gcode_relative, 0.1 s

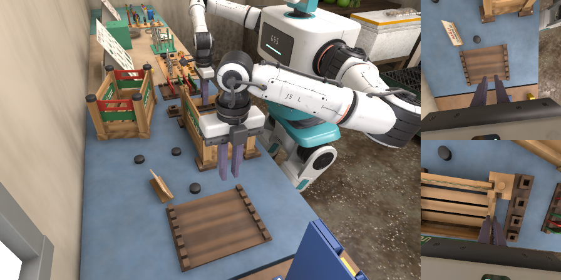R 359 -147 96, -1 0 -100, 1 -100 0, 6. L 459 382 215, 0 1 -100, -100 -2 0, 20. Base. Camera 632 771 667, -24 -73 -64, -95 31 -1

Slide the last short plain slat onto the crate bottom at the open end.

T1 G91 G1 X-0.1 Y0.0 Z-12.7 A0.0 B0.0 C0.0 S0.0
